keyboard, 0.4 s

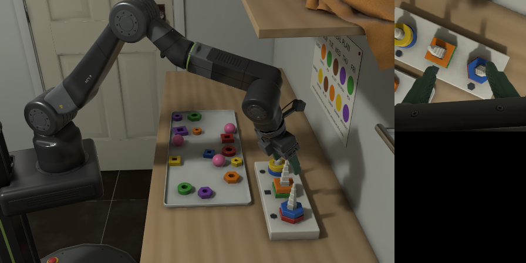R 218 637 932, 37 91 21, 49 0 -87, 69. Base. Camera 1619, -1 50 87, 100 3 0

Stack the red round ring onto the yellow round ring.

> a32 r4 w82 k3 e4 j5 x7
